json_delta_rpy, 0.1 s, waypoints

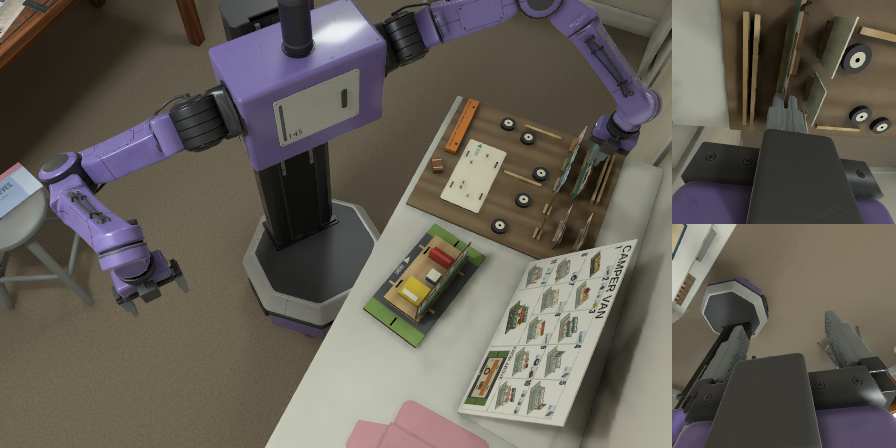R 330 -460 230, 0 0 -100, 0 -100 0, 94. L 417 616 82, -9 -6 -99, -82 -57 11, 3. Base. Camera 900 -333 1298, -45 21 -87, 46 89 -3

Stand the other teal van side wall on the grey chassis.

{"left": {"position": {"x": 1.4, "y": 0.9, "z": 17.7}, "rotation": {"roll": 0.5, "pitch": -0.1, "yaw": 0.0}, "grip": 0.00}}
